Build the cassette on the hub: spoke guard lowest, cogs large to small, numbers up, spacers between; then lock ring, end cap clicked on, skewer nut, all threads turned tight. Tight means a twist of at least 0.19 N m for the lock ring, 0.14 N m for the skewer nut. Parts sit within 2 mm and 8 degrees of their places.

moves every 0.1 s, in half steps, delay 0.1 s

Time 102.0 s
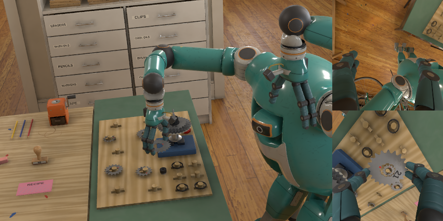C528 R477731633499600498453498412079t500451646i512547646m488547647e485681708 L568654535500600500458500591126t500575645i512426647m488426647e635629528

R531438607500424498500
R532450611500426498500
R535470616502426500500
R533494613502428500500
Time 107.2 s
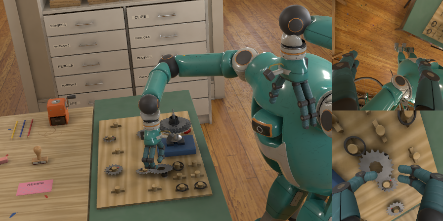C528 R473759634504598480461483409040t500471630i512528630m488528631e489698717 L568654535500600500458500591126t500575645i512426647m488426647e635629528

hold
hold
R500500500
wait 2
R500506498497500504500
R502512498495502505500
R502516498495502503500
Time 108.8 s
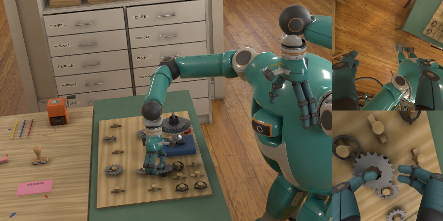C528 R473765633501597478461480410040t500471630i512528630m488528631e489701718 L568654535500600500458500591126t500575645i512426647m488426647e635629528

Rt500505500i500495500m500495500
Ri500495500m500495500
Rt500503500i500495500m500495500
Rt500502500i500495500m500495500
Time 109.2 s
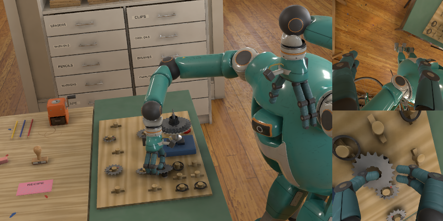C528 R473765633501597477461480410032t500475630i512524630m488524631e489701718 L568654535500600500458500591126t500575645i512426647m488426647e635629528

Rt500502500i500495500m500495500
Rt500503500i500495500m500495500
Rt500504500i500495500m500495500
Rt500504500i500495500m500495500
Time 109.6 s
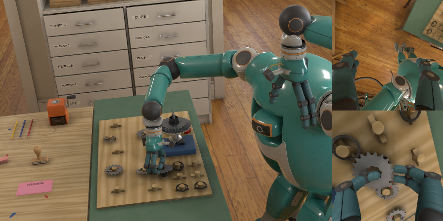C528 R473765633501597477461480410024t500477630i512518630m488518631e489701718 L568654535500600500458500591126t500575645i512426647m488426647e635629528

Rt500504500i500495500m500495500
Rt500501499i500499500m500499500
Rt500503497i500497498m500497498
Rt500506496i500495497m500495497
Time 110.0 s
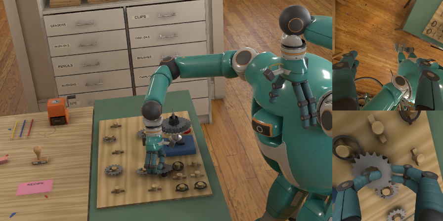C528 R473764633501597477461480410019t500479631i512516631m488515631e489700718 L568654535500600500458500591126t500575645i512426647m488426647e635629528

Rm500495497
Rt500508496i500494497m500494497
hold
hold
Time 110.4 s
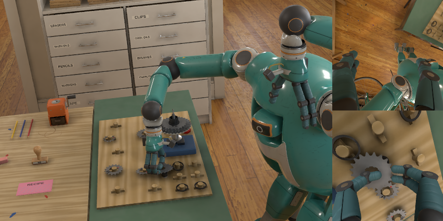C528 R473765633501597477461480410019t500479630i512515631m488515631e489701718 L568654535500600500458500591126t500575645i512426647m488426647e635629528

R500498500
R500496500
R498494500502500500500
R500492500506500499500
R500490498510500500500
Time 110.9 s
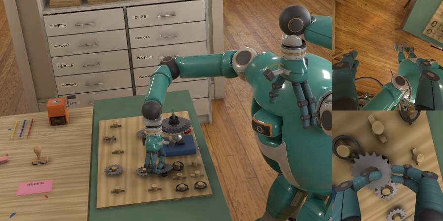C528 R473764633501598478461480410019t500479630i512515631m488515631e489700717 L568654535500600500458500591126t500575645i512426647m488426647e635629528

R500488498514500501500
R500484498516500501500
R500482498518500502500
R500484498518500502500
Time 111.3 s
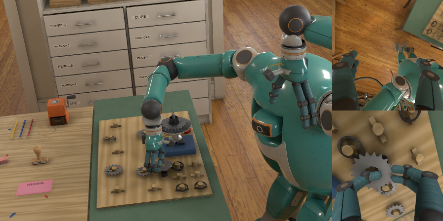C528 R473761633501599487461489409019t500479630i512515631m488515631e487699713 L568654535500600500458500591126t500575645i512426647m488426647e635629528

R500488498516500501500
R500490500510500500500
R500492500
R500498500502500500500
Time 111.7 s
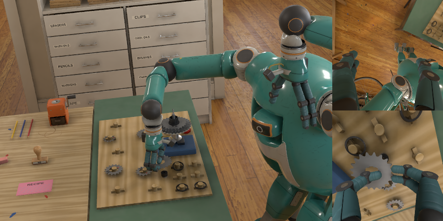C528 R473758633500600498461499408019t500479630i512515631m488515631e485697707 L568654535500600500458500591126t500575645i512426647m488426647e635629528

hold
hold
hold
hold
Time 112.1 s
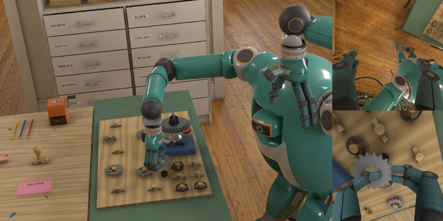C528 R473758633500600499461499408019t500479630i512515631m488515631e485697706 L568654535500600500458500591126t500575645i512426647m488426647e635629528

R487498514500484500500
R470498528500466500500
R452498543500442500500
R441498555500422500500
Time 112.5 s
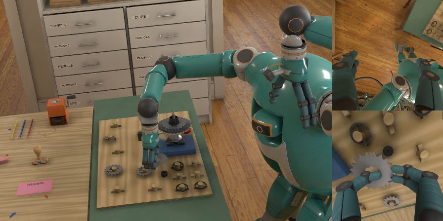C528 R469758637500600499479499402019t500479630i512515631m488515631e485696708 L568654535500600500458500591126t500575645i512426647m488426647e635629528

R442498553502428500500
R454498542500446500500
R475494519490470498500
R494490499478490495500
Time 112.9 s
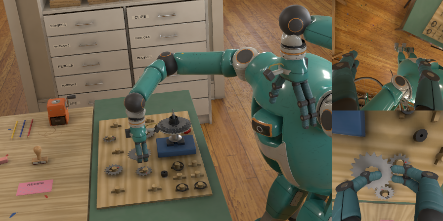C528 R458757647501600498526498403019t500479630i512515631m488515631e487694715 L568654535500600500458500591126t500575645i512426647m488426647e635629528

R502490490475498493500
R504490489475500493500
R502490490473502492500
R502490492473500492500e513498527
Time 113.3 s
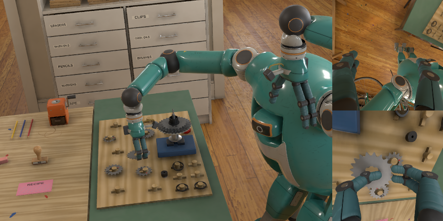C528 R458755644506598479527478406019t500479630i512515631m488515631e490694721 L568654535500600500458500591126t500575645i512426647m488426647e635629528

R501492496475500493500e513498527
R503492496475500493500e515504526
R503490496473500492500e515506526
R500490498473500492500
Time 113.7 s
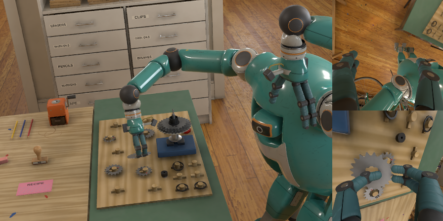C528 R459753643511591460525459413019t500479630i512515631m488515631e493695727 L568654535500600500458500591126t500575645i512426647m488426647e635629528

R500496500473500490500
R498490500473500492500
R500494502475500493500
R499496504475502493500
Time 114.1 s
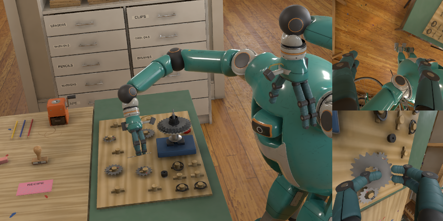C528 R459751642517580443522440423019t500479630i512515631m488515631e496697732 L568654535500600500458500591126t500575645i512426647m488426647e635630528

R499496506473502492500
R499496506473500492500
R499498506475500493500t500507497m500493497
R498498508475500493500
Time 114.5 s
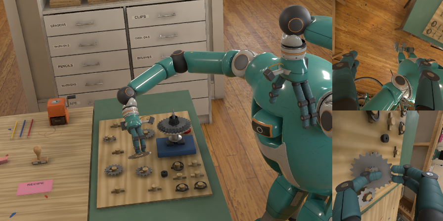C528 R459749643520566428518425436019t500479630i512515631m488515631e500701735 L568654535500600500458500591126t500575645i512426647m488426647e635630528

R498498510475500493500
R498500510473500492500e513528505
R498500510473500492500e512530502
R496500509473500492500t500506498i500496498m500496498
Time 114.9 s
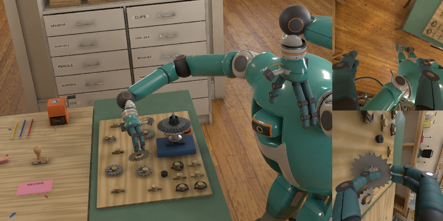C528 R458748644524549416514413453019t500479630i512515631m488515631e503707737 L568654535500600500458500591126t500575645i512426647m488426647e635629528

R498504510475500493500t500504498i500497498m500497498
R498502512475500493500e516552493
R497504514473500492500e519562488
R498506512475500493500e518558483
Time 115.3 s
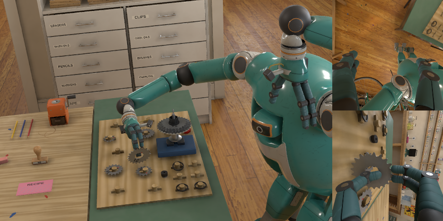C528 R457748647526530408509405471019t500479630i512515630m488515631e506717737 L568654535500600500458500591126t500575645i512426647m488426647e635629528

R498502508487500495500e511534488
Re503510496
hold
R500500498500500500500
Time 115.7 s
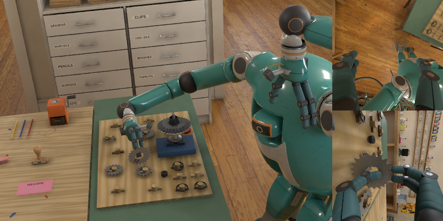C528 R457749648527521406506402480019t500479630i512515630m488515630e508725734 L568654535500600500458500591126t500575645i512426647m488426647e635629528

hold
R500500500
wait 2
Rt500505498i500497499
R499502504
R499504506e503510496
R499504506e505516495
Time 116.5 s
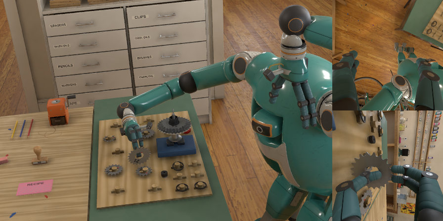C528 R457749649527521406506402480019t500479630i512515630m488515631e508725734 L568654535500600500458500591126t500575645i512426647m488426647e635629528

R499504506
R498502508
R496502507
R499504506
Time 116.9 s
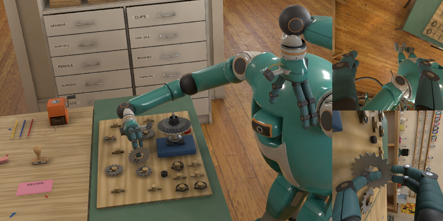C528 R456750650527521406506402480019t500479630i512515630m488515631e509727734 L568654535500600500458500591126t500575645i512426647m488426647e635629528

R499504506
R500500500
hold
hold
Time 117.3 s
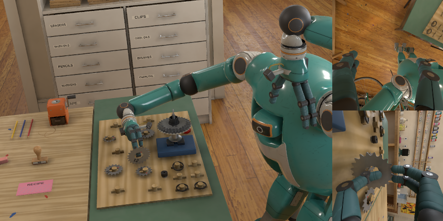C528 R456750651527521406506402480019t500479630i512515631m488515631e509727734 L568654535500600500458500591126t500575645i512426647m488426647e635629528

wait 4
R500500502t500504498i500497499m500497499
R499502504t500503498
R499504506i500498499
R499506506
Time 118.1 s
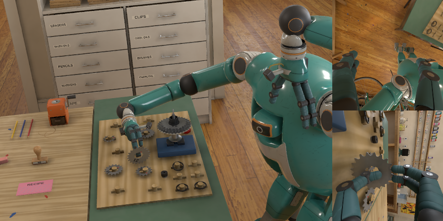C528 R456750651527521406506402480019t500479630i512515631m488515631e509727734 L568654535500600500458500591126t500575645i512426647m488426647e635629528

R499506506
R499506506t500502499m500497499
R499504506
R499504506
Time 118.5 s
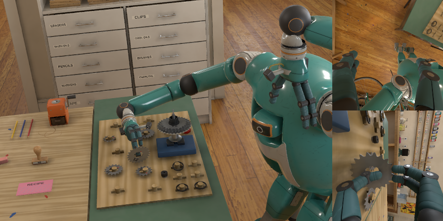C528 R456750652527521406506402480019t500480630i512516631m488516631e509727734 L568654535500600500458500591126t500575645i512426647m488426647e635629528

R498504508
R498504508
R498504508
R499504506
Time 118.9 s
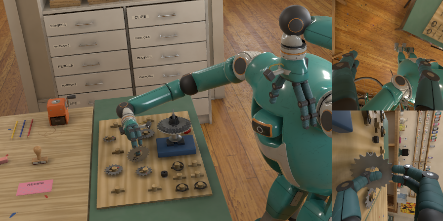C528 R456750653527521406506402480019t500480630i512516631m488516631e509727734 L568654535500600500458500591126t500575645i512426647m488426647e635629528

R499504506
R498504508
R498504508
R498504508
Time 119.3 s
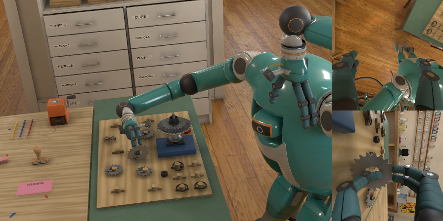C528 R455750655527521406506402480019t500480630i512516631m488516631e509727734 L568654535500600500458500591126t500575645i512426647m488426647e635629528

R498504508
R499504506
R499504506
R498504508
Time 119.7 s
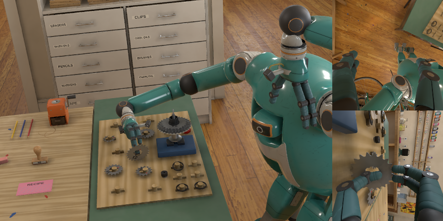C528 R455750656527521406506402480019t500480630i512516631m488516632e509726734 L568654535500600500458500591126t500575645i512426647m488426647e635629528

R498504508
R498504508
R496504507
R497504505
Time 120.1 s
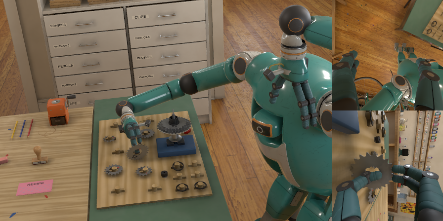C528 R455750657527521406506402480019t500480630i512516631m488516632e509726734 L568654535500600500458500591126t500575645i512426647m488426647e635629528

R499504506
R499504506
R498504508
R498504508
